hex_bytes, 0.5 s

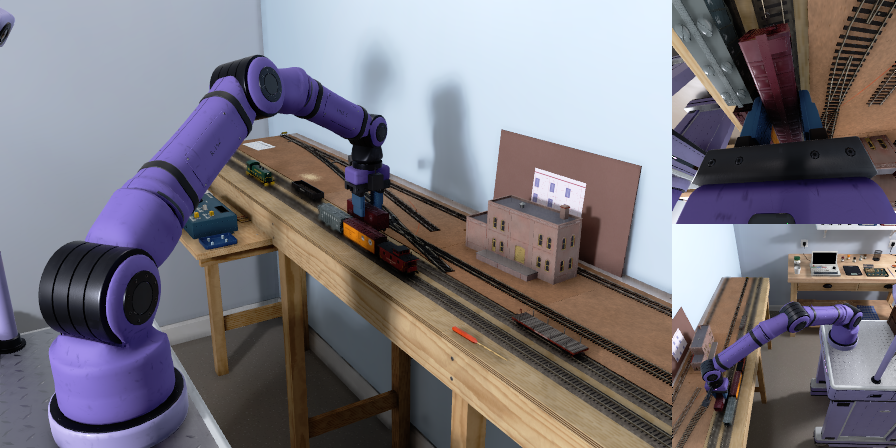R 59 526 1541, -1 100 0, 88 1 47, 36. Camera 590, -1 34 94, 100 3 0

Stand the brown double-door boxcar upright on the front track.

4037E6631800800800A5A
